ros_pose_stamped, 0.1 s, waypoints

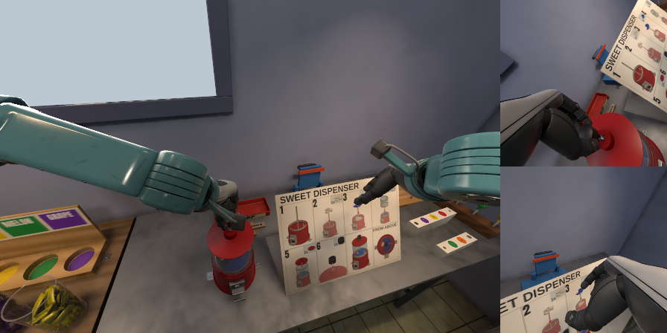R 449 -271 313, 29 29 -91, 70 -72 0, 29, tips 16 17 124, 15 78 126, 7 44 74. L 423 56 258, 0 0 -100, -97 26 0, 23, tips 16 -25 125, 22 -62 126, 4 -64 125. Base. Camera 157 0 598, 82 0 -58, 0 -100 0
right_pose: {position: {x: 0.4491, y: -0.2705, z: 0.3127}, orientation: {x: -0.906, y: -0.368, z: -0.194, w: 0.080}}
right_gripper: {position: 0.0289}
right_thumb: {thumb_x: 0.0156, thumb_y: 0.0166, thumb_z: 0.1243}
right_index: {index_x: 0.0154, index_y: 0.0776, index_z: 0.1255}
right_middle: {middle_x: 0.0066, middle_y: 0.0436, middle_z: 0.0736}
left_pose: {position: {x: 0.4226, y: 0.0555, z: 0.2580}, orientation: {x: -0.610, y: 0.792, z: -0.001, w: 0.002}}
left_gripper: {position: 0.0226}
left_thumb: {thumb_x: 0.0160, thumb_y: -0.0252, thumb_z: 0.1247}
left_index: {index_x: 0.0224, index_y: -0.0617, index_z: 0.1261}
left_middle: {middle_x: 0.0037, middle_y: -0.0639, middle_z: 0.1250}
base: {forward: 0.0000, left: 0.0000, turn_left: 0.000}

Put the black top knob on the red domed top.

right_pose: {position: {x: 0.4492, y: -0.2705, z: 0.3125}, orientation: {x: -0.906, y: -0.368, z: -0.194, w: 0.080}}
right_gripper: {position: 0.0293}
right_thumb: {thumb_x: 0.0155, thumb_y: 0.0168, thumb_z: 0.1243}
right_middle: {middle_x: 0.0066, middle_y: 0.0436, middle_z: 0.0737}
left_pose: {position: {x: 0.4191, y: 0.0504, z: 0.2573}, orientation: {x: -0.621, y: 0.784, z: 0.000, w: 0.002}}
left_gripper: {position: 0.0080}
left_thumb: {thumb_x: 0.0194, thumb_y: -0.0514, thumb_z: 0.1166}
left_index: {index_x: 0.0203, index_y: -0.0432, index_z: 0.1192}
left_middle: {middle_x: 0.0044, middle_y: -0.0571, middle_z: 0.1222}
base: {forward: -0.0005, left: 0.0005, turn_left: 0.000}
